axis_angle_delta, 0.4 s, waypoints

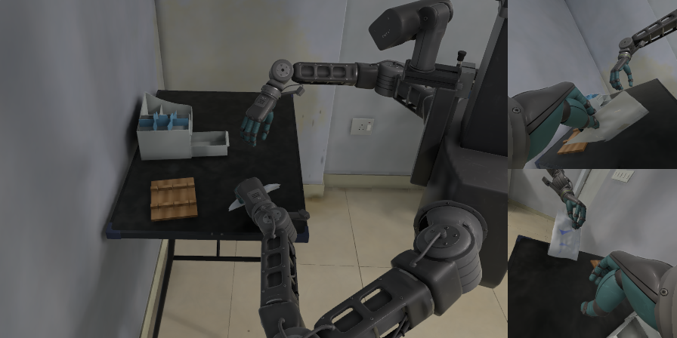R 584 -259 909, 4 17 -99, 27 95 17, 45, tips 15 17 124, 21 77 125, 4 77 125, -13 77 122. L 505 13 912, 37 -54 -76, -62 46 -63, 0, tips 16 -42 126, 22 -53 127, 4 -49 126, -13 -47 122. Base. Camera 175 897 1737, 27 -74 -61, -94 -35 2

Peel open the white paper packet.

right position: -0.5 1.2 0.0; rotation: -0.22 0.10 0.97 18.3; gripper: 4.6; thumb: 0.0 0.0 0.0; index: 0.0 0.0 0.0; middle: 0.0 0.1 0.0
left position: 1.4 -0.9 3.1; rotation: 0.11 0.89 0.44 18.1; thumb: 0.7 -4.9 -3.0; index: -0.4 3.1 -1.7; middle: 0.2 1.6 -1.0; ring: 0.0 0.0 0.0
base: 0.0 0.0 0.0
